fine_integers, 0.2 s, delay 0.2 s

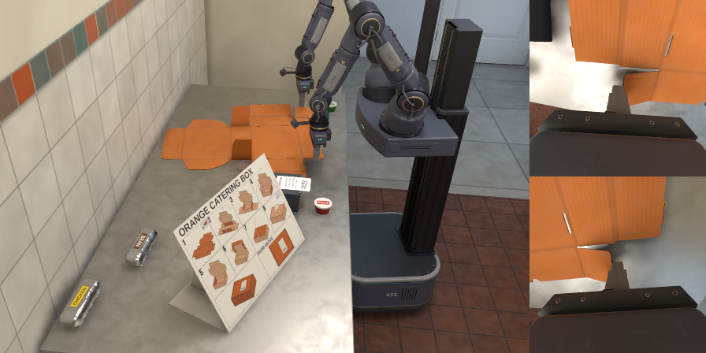R 379 -230 61, 0 -1 -100, -2 -100 1, 0. L 382 216 59, 0 1 -100, -1 -100 -1, 0. Base. Camera 690 1823 1046, -6 -83 -55, -100 6 2
37914,-22978,6056,31328,-252,-9,0,38159,21607,5913,-31294,196,7,0,0,0,0

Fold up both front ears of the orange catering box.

37878,-22609,6945,31432,-219,8,0,38259,21181,6851,-31402,256,-42,0,-11,8,-3
